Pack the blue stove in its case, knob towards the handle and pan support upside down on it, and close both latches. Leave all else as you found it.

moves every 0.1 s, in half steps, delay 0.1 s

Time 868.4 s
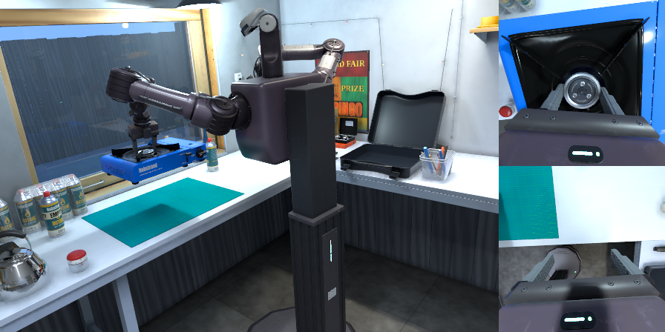C518 R503580690486598513566500575110e587515674 L381597624488598517583500556068e400520539

R504460498e494460503 L504452496e499460506
R504468498e494460503 L504458498e497462506
R504480498e496468504 L504470498e497472506
Le497490508
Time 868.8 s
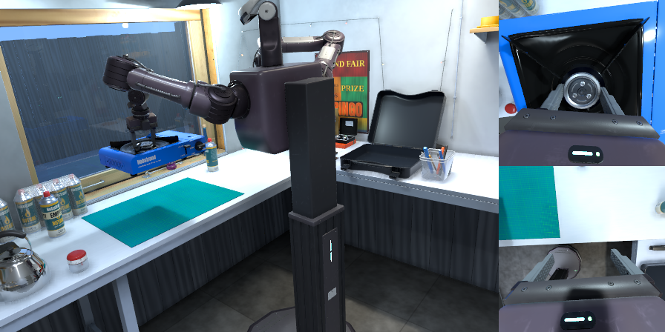C518 R503574690486598513566500575110e587507674 L380591624488598517583500556068e400512539

L506486499
hold
hold
R504496496
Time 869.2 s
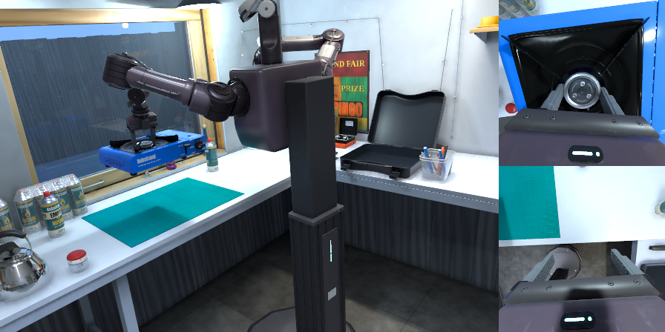C518 R503574690486598513566500575110e587507674 L380591624488598517583500556068e400512539

hold
B501499497
L504488498 B503498491
B506496483
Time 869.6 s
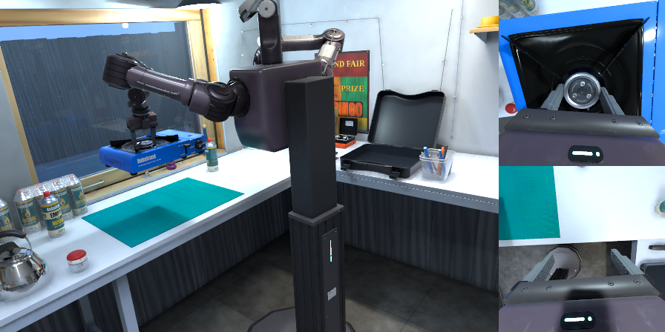C518 R504573691486598513567500574110e588507674 L381591626489598518583500555068e399512541

B508494475
B510491468
B512490462
B514488456
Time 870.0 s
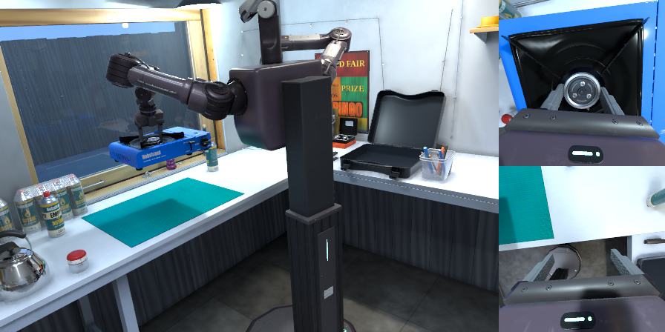C518 R516574698487598514574500568110e598507673 L387591645490598518588500547068e398512559

B516487449
B518485443
B519484438
B521482434
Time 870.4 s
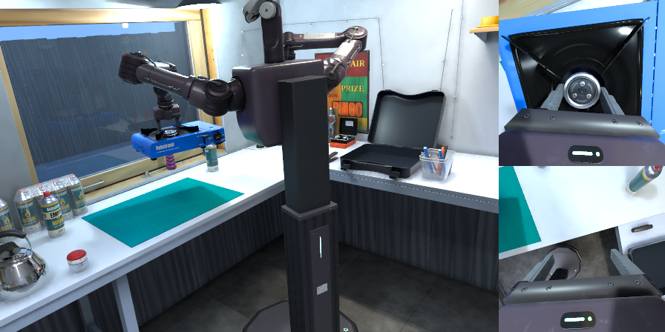C518 R538573707490598516584500554110e615507668 L403591677494598520595500531068e398512590

B522481430
B523480426
B524480423
B525479420
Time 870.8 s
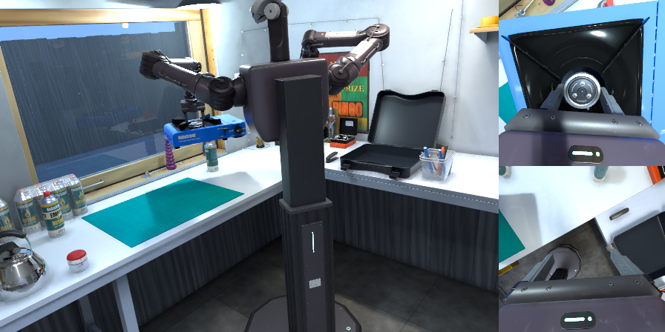C518 R571574713494598518594500534110e637507658 L432591714498598521600500509068e408512630

B525478419
B525477417
B525477417
B525478417
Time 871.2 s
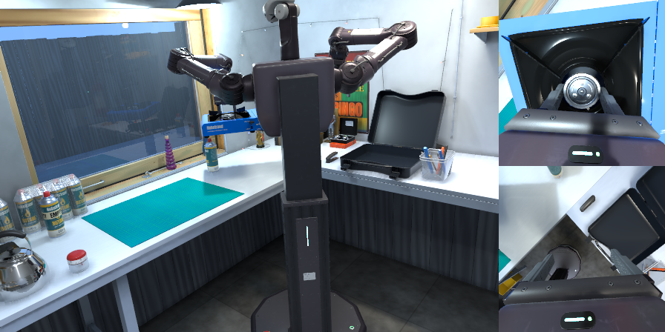C518 R607574711498598519600500509110e657507642 L473591747503598520599500484068e429512672

B525478418
B525479420
B524479422
B523480425
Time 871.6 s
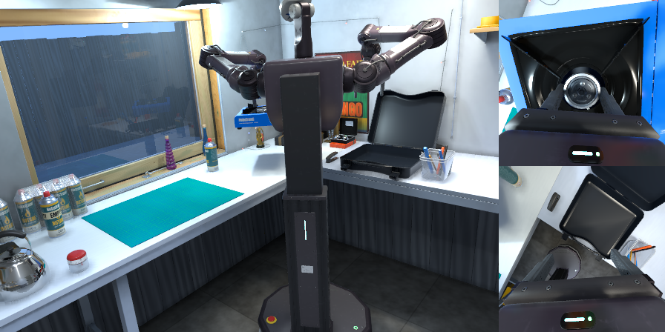C518 R641574701503598519599500485110e673507621 L520591768508598519592500460068e458512706

B522481429
B521482432
L499488492500500496500 B520483436
L499488494 B519485442
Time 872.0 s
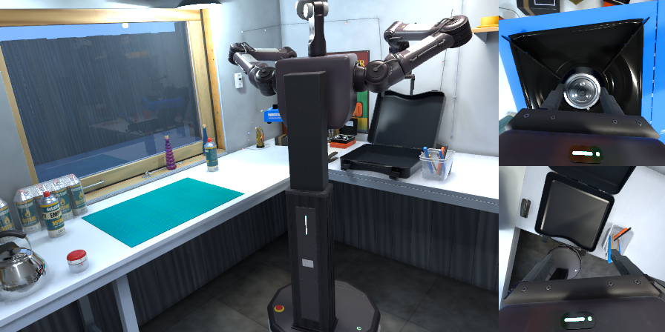C518 R668574685507598518593500464110e682507600 L563591777512598517581500442068e489512729

L499488494500500496500 B517486448
B515488453
B513490459
B510491466
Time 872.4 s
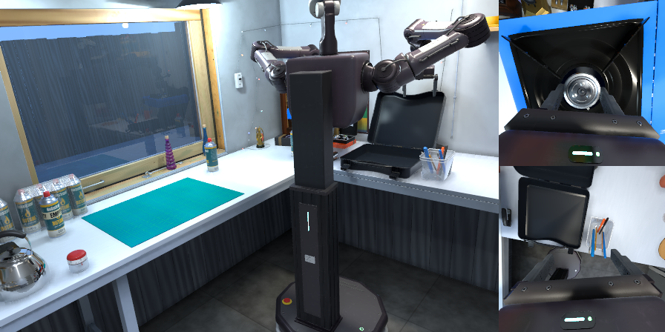C518 R684574671509598517587500451110e685507585 L594591777515598516572500431068e514512741

B508493474
B506495481
B504497487
hold
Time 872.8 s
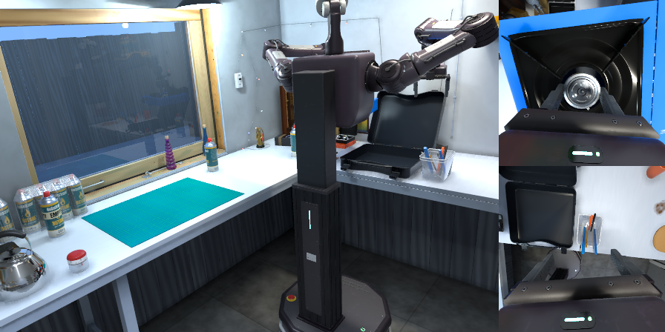C518 R690574664510598516584500445110e686507579 L607590775516598515567500426068e525512744

hold
L496488498
hold
L500488496498500498500
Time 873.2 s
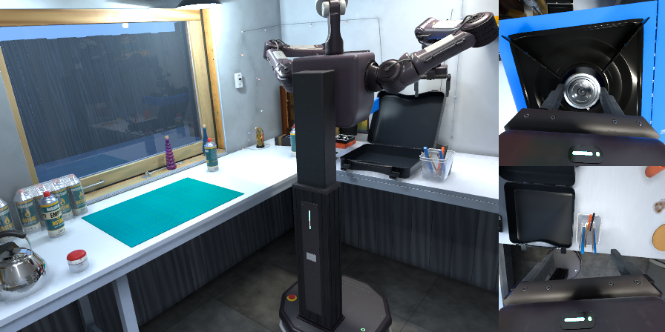C518 R690573664510598516584500445110e686507579 L607590776516598515567500426068e525512744

hold
hold
hold
hold
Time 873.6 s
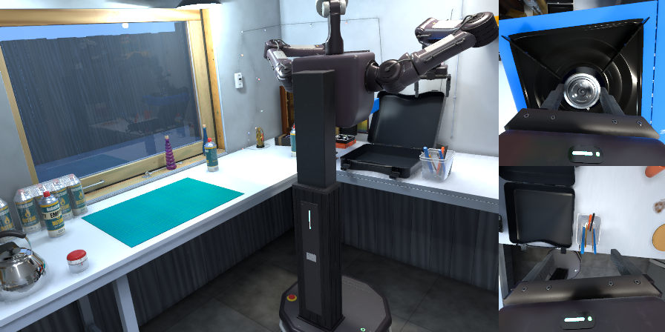C518 R690574664510598516584500445110e686507579 L607591776516598515567500426068e525512744

hold
L516498479
L536510461498502498500
L553520447498506498500
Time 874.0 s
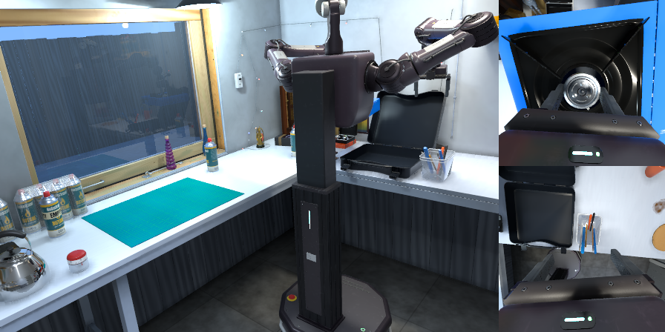C518 R690573664511598516584500445110e686507579 L611593772516598515568500426068e529512745

L562524439498508498500
L564526434496508496500e568502504
L564524434496506496500e570502500
L562524435498506496500e574508499
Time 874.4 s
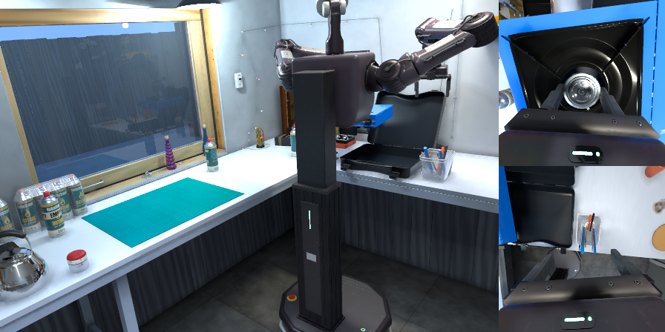C518 R690574664510598516584500445110e686507579 L625601760516598514564500423068e542512746

L562524437498508496500e577514497
L562526437e577514493
L562526437496506496500
L562524437496508496500
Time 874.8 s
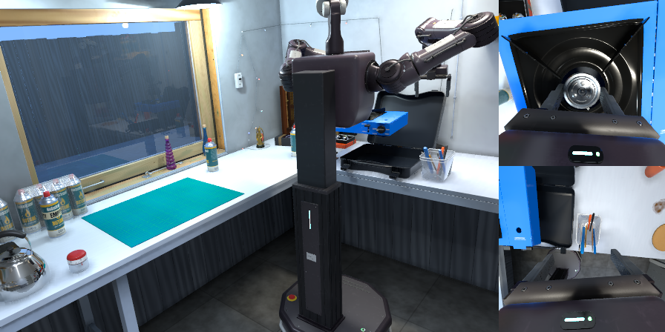C518 R690574664510598516584500445110e686507579 L639609746517598513561500421068e558515745

L560526439
L557532443498506498500
L551536450498506498500e570528476
L540546461496504496500e558532479
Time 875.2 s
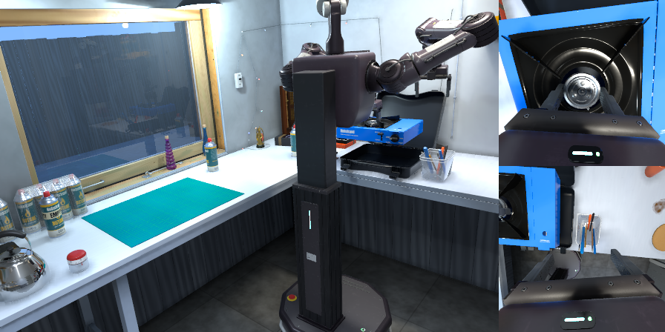C518 R691574664510598516584500445110e686507579 L653619734517598513558501418068e574521740

L524552476496502496500e543538486
L511548491e529538493
L500536500e520534496
L496514502e506518501
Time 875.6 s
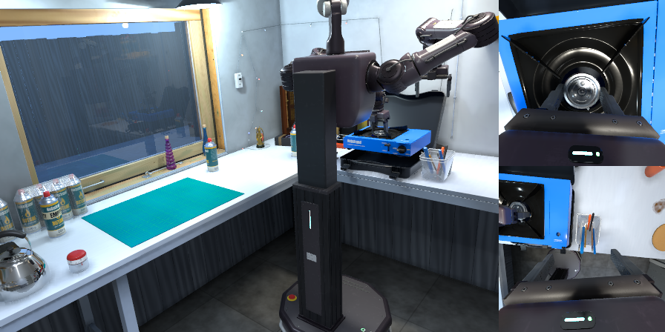C518 R691574664510598516584500445110e686507579 L658631731517598512557500418068e581528738

Le504506498
hold
L494488497
L494492499
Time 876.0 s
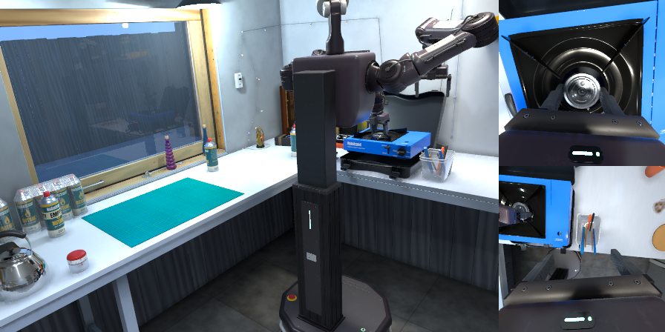C518 R691574664510598516584500445110e686507579 L657632731517598512557500418068e581529738

L494508501
L492524501496500498500
L492532499
L496530498496500496500
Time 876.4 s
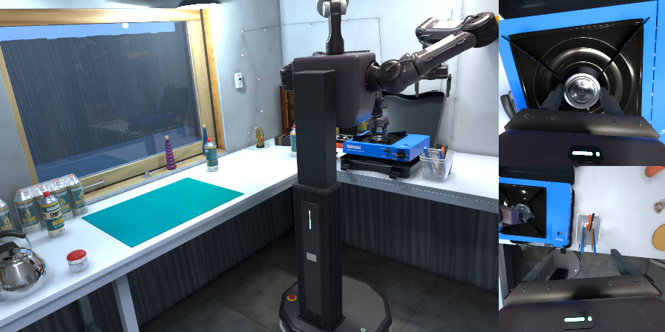C518 R691574664510598516584500445110e686507579 L657639732517598511557499418068e581533739

Re502498504 L496530498e504544500
Re501498506 L496530496e502554502
Re501498506 L498528500e502552500
L500522504
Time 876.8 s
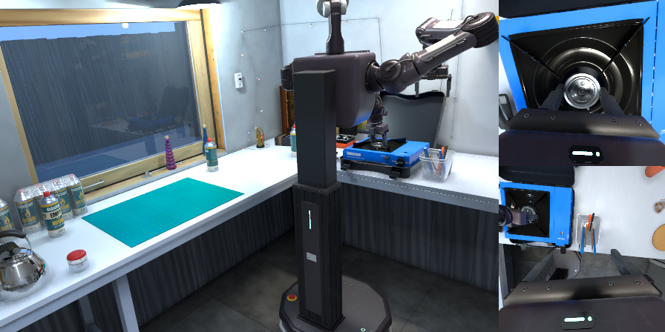C518 R691574664510598516584500445110e686507579 L657648732517598511557499418068e581542739

L503510506
L505500507
L506496503
L498500500
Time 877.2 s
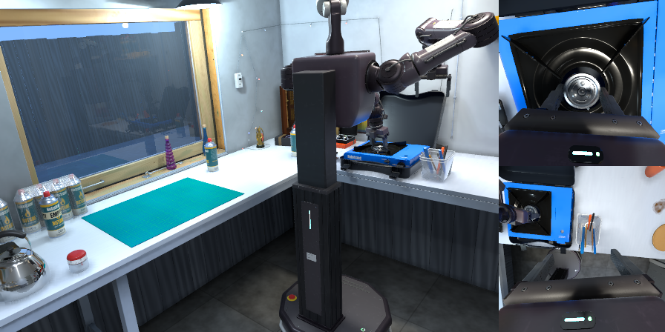C518 R691574664510598516584500445110e686507579 L659651734518598511557499418068e582545738

L496498498
hold
hold
L496490500498500498500
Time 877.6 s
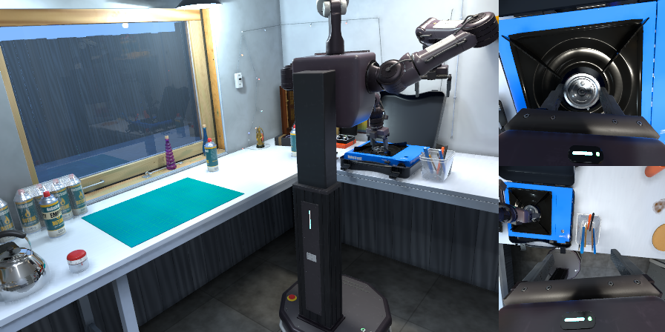C518 R691574664510598516584500445110e686507579 L659652734518598512557500418068e583546738

R496498500
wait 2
L496488498
hold
L496488498
hold
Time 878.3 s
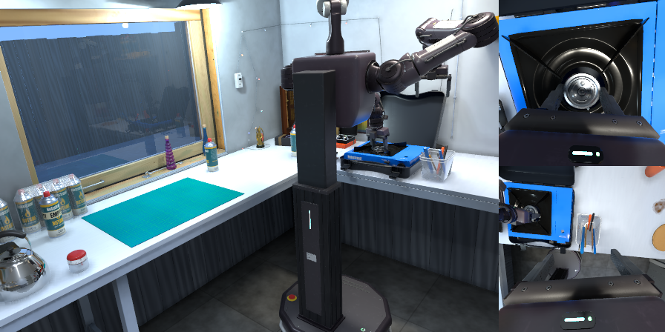C518 R691574664510598516584500445110e686507579 L658652734518598512557500418068e583546738

L496488498498500498513
L498498498500500500500
hold
hold
hold
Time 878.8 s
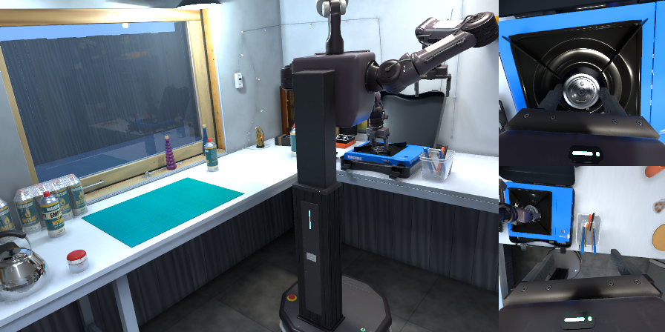C518 R690573664510598516584500445110e686507579 L659651734518598512557500418081e583545738

hold
hold
hold
hold
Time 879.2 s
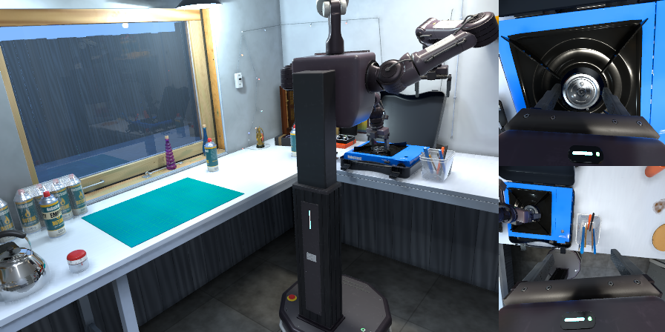C518 R691574664510598516584500445110e686507579 L659652734517598512557500418081e583546738

L496488500
L496472500498500498500
L496456502
L496444502
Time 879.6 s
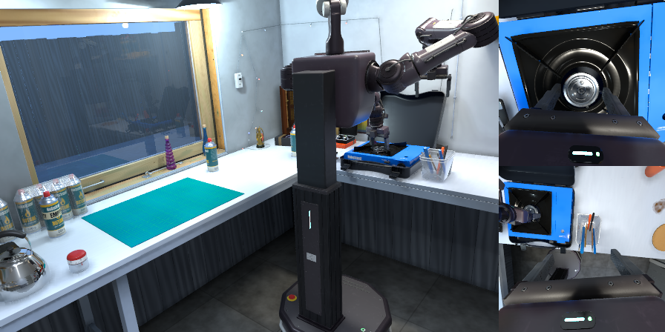C518 R691574664510598516584500445110e686507579 L658648734518598511557499418081e581543739

L480448498500512502500
L456464496499528506500e472464516
L440482495497538510500
L438492494497544514500
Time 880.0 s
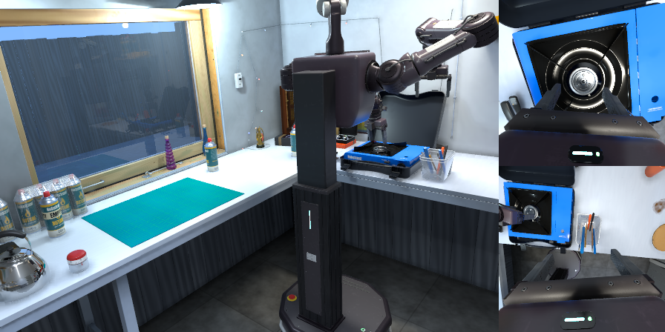C518 R691574664510598516584500445110e686507579 L653639733517598508545500411081e575536743

L440498497497544516500
L446500497494542518500
L454500496496536520500
L466498497497528516500
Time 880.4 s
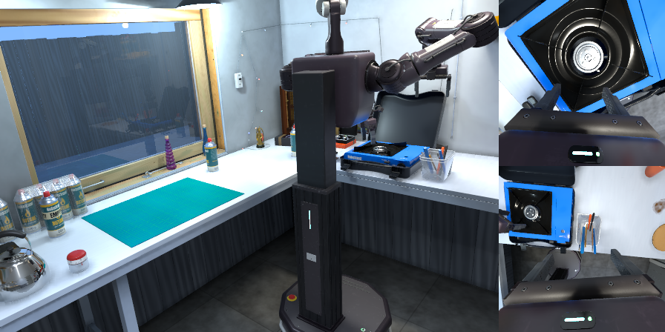C518 R690574664510598516584500445110e686507579 L640639733506600501514500401081e572532744

L478498498497518510500e511488493
hold
hold
hold
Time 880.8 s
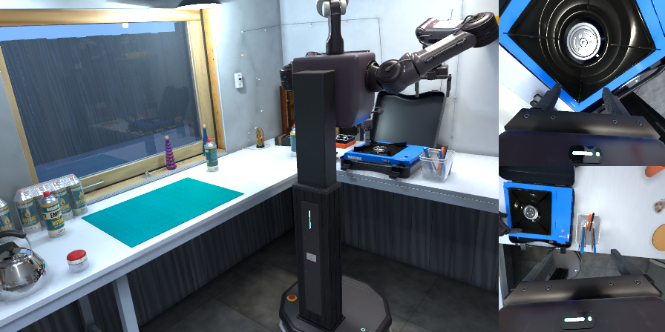C518 R690574664510598516584500445110e686507579 L637638732500600500503500400081e573531743

hold
hold
L496500500
L496500502
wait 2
L496500500500500500460
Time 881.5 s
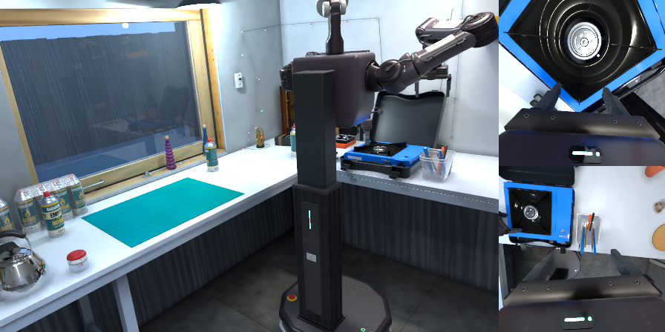C518 R690574664510598516584500445110e686507579 L637639733500600500503500400081e573531743

L496512502500500500460
L498524504500500500460
L498528504
L498526502502502498460
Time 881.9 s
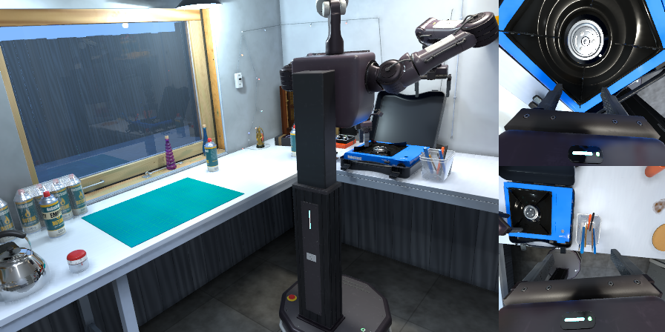C518 R690574664510598516584500445110e686507579 L637643733500600499504499400061e574534743

L498524500502502498468
L496522500500500500500
L496522500
L498520500
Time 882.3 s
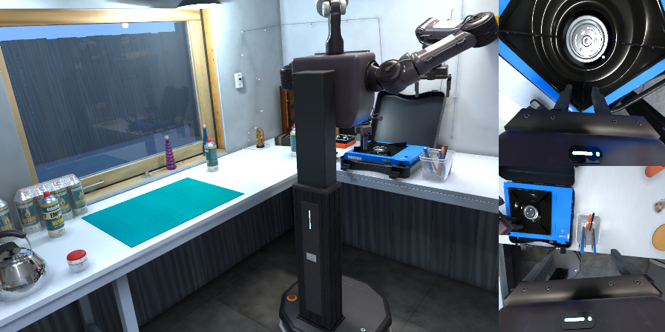C518 R690574664510598516584500445110e686507579 L637648733500600500503500400029e575537742

L498512500
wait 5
R496498500500500500460 L496498500500500500472
R496498500500500500460
R496498500500500500460
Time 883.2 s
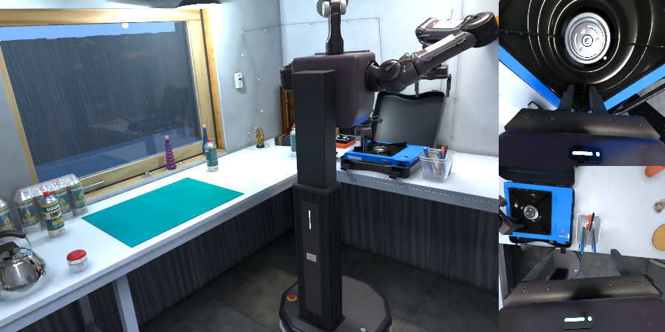C518 R690574664510598516584500445110e686507579 L637650733500600500503500400029e576538742

hold
hold
R498498500500500500460
R498498500500500500466
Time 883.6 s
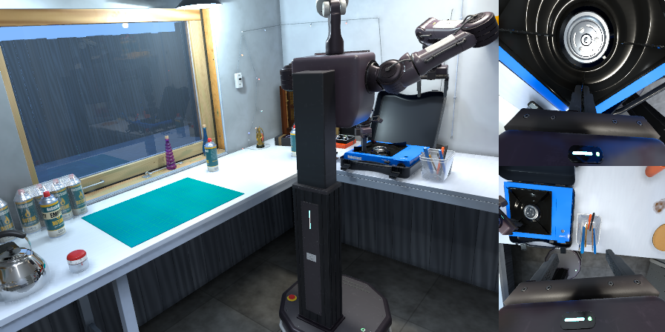C518 R690574664510598516584500445077e686507579 L637650733500600500503500400003e576538742

hold
hold
hold
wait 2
R493502505504498500500
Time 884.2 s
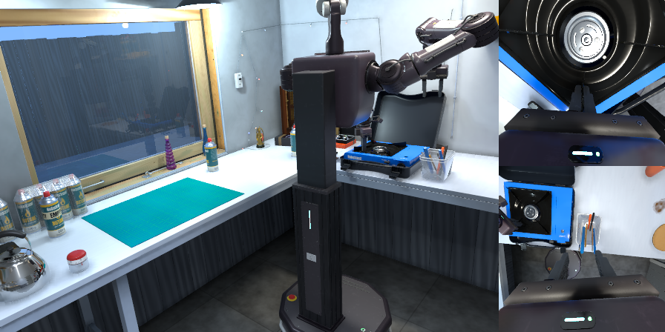C518 R691574664510598516584501445050e686507579 L637650733500600500503500400003e576538742

R489506513510496505500
R484510521515492511500 L498490500
R481516530523488516500 L498474500
R479518536527486516500 L500452500
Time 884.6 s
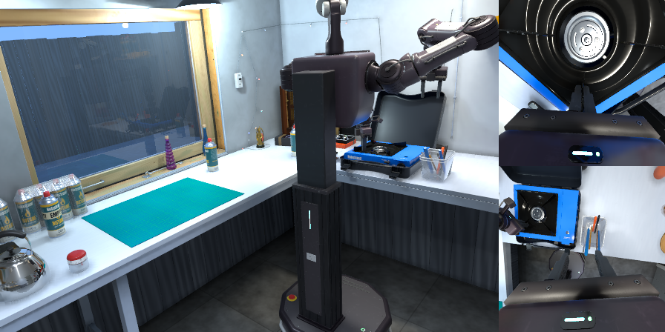C518 R689576667503597525586510450050e688513575 L637649733499600500503500400003e576537742

R476516538528486519500 L498434500500500496500e484460505
R474516538530486521500 L499424492493500491500e467456511
R474518538532486521500e506556478 L501422484484500482500e442468521
R474518540532484519500 L504434476474500472500e419486529
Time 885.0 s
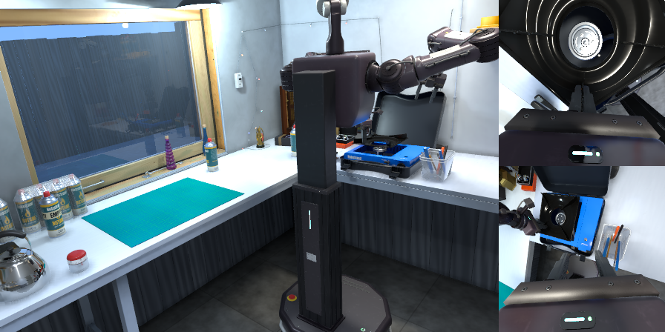C518 R684580676486588545587533464050e689524569 L637635732503600496503496400003e568529745

R476516540530484519500 L507452472469500465500
R476514540530486521500 L507466470465500463500
R476516538530486521500 L507476470465500463500
R477516536532486521500 L509478469465498463500
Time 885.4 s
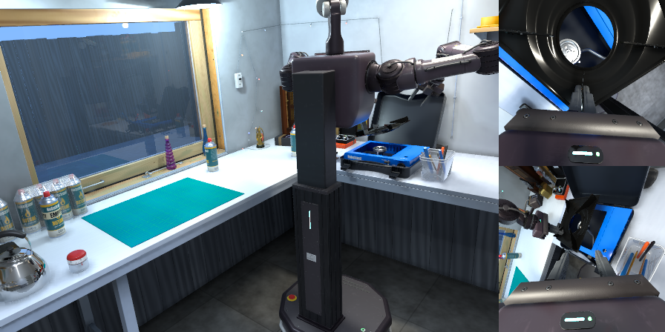C518 R680584685467572561584552484050e689531567 L639625726528592473499473404003e548533751

R477514534532484521500 L509476469465498463500
R477514534530484519500 L507476468465500461500e436540502
R477514534530486519500e516514528 L505476470465500461500
R477514534530486521500e519524534 L505476472465498463500
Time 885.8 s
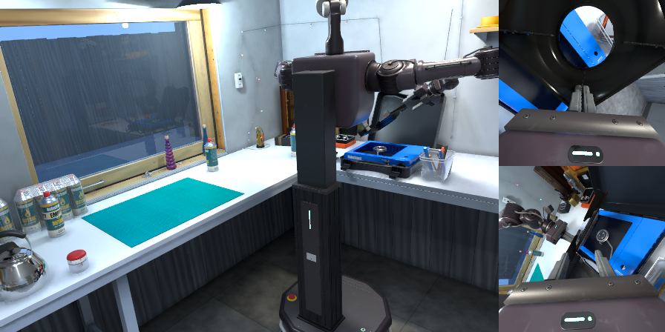C518 R675587693450551570576565507050e691535570 L641620720551571452488450414003e533542752

R479514534530486521500e520528544 L505474472465500463500
R479514534530486521500 L505472472465500461500
R479512532532486521500 L505474472465498461500
R479510528530486519500 L502474474467498463500
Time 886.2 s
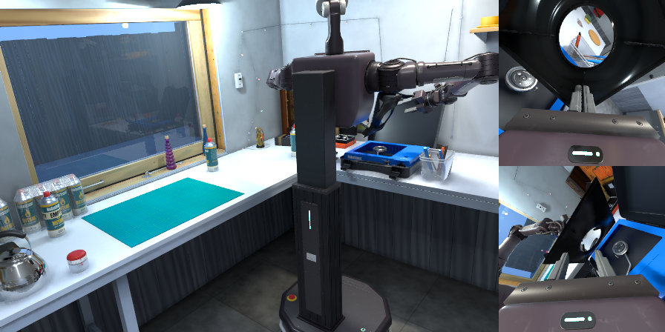C518 R671591701436525573563572530050e695541580 L643615714567539437472435430003e525553750

R482510524527488516500 L500472476467500463500
R486508521521490514500 L500474478471500467500
R489506515517492512500 L500482482478500476500
R491502507511496507500 L499486490487500485500
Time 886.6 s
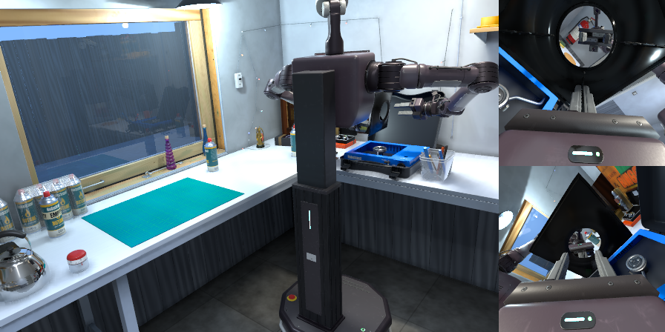C518 R668593706428504569550571549050e697550590 L643610709573506432455429446003e524563747

R496500502 L499492494495500491500
hold
hold
hold
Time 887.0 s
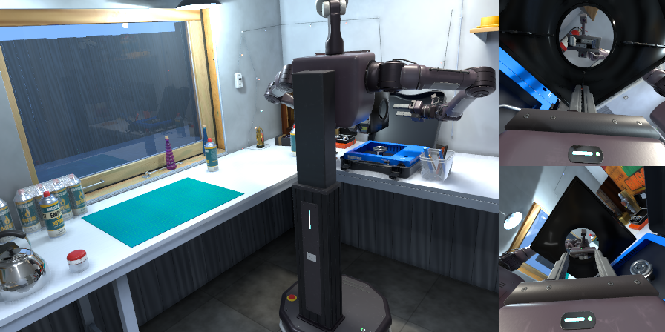C518 R667594707427500568548571552050e697551591 L643609708573500432452429449003e524565746

hold
hold
R498498500 L500498498
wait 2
R496498498
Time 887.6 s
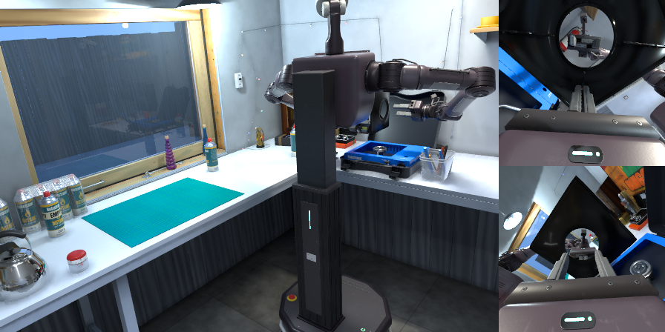C518 R667594707427500568548571552050e697551591 L644609708573500432452429449003e524565746

hold
R494498501
R481498514
R465498527500498500500
R459498532
R459498532e503504534
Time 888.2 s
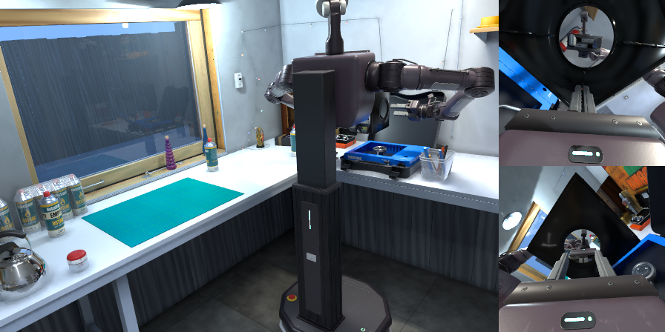C518 R663594712426500568548571552050e697552595 L644609708573500432452429449003e524565746

R463498527e503498534
R472498522500500498500e501500528
R485498511
R494500501
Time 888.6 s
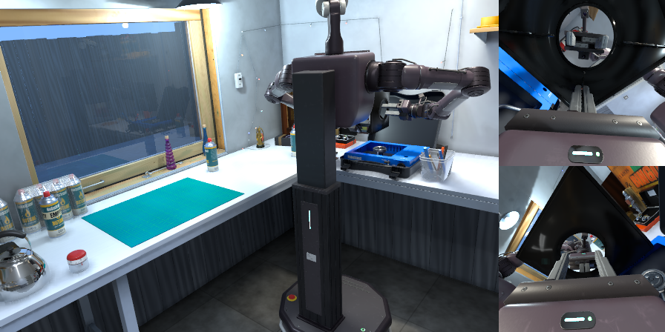C518 R656594718426501568548570552050e698552600 L643609708573500432452429449003e524565746

hold
hold
R496498500500500500529
R492498503
hold
